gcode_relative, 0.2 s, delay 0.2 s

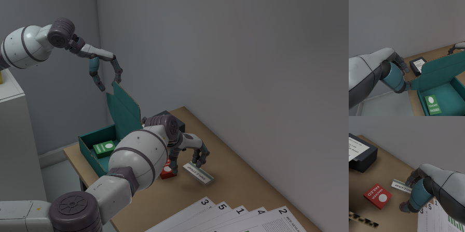R 972 -233 77, -2 4 -100, 100 1 -2, 66, tips 21 15 153, 30 101 154, 6 101 154. L 876 147 231, 0 -39 -92, -100 1 0, 32, tips 21 -32 153, 30 -84 154, 6 -84 154. Base. Camera 242 -1318 1235, 43 68 -59, 85 -53 0

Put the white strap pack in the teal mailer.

T1 G91 G1 X10.3 Y-0.4 Z-6.6 A-0.6 B0.1 C2.0 S65.6
T2 G91 G1 X0.0 Y0.0 Z0.0 A0.0 B0.0 C0.0 S31.9
